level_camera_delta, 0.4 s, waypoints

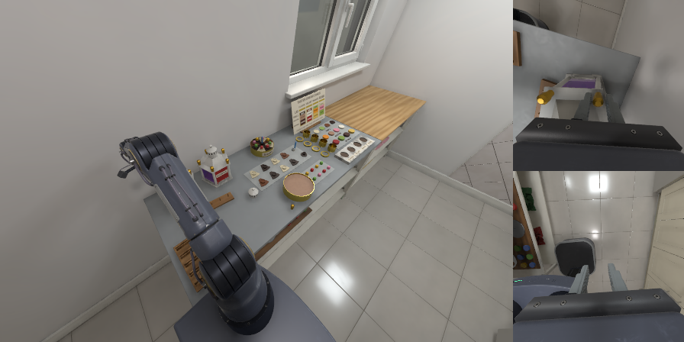R 453 482 -85, 0 100 0, 68 0 -73, 35. L -480 639 527, -1 100 0, -77 0 64, 27. Base. Head 47 46. Camera 796, 0 72 69, 100 0 0

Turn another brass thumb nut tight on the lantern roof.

R500500500500500500500 L501500500501412500488 B500500500 E499500
